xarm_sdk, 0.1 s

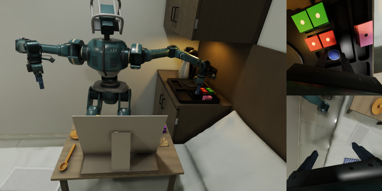R 361 -328 1057, 0 0 -100, 79 61 0, 110. L 90 692 952, -2 0 -100, 92 -38 -2, 40. Base. Camera 1296 263 1494, -89 1 -45, -2 100 7
right.set_servo_cartesian([361.1, -327.9, 1056.5, -180.0, 0.0, 127.6])
right.set_gripper_position(850)
left.set_servo_cartesian([89.7, 691.6, 951.7, -178.9, 0.4, 67.5])
left.set_gripper_position(308)
base.move(0.0, 0.0, 0.0)

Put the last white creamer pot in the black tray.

right.set_servo_cartesian([361.2, -327.9, 1056.6, -180.0, -0.1, 127.6])
left.set_servo_cartesian([89.7, 691.6, 958.7, -178.9, 0.4, 67.5])
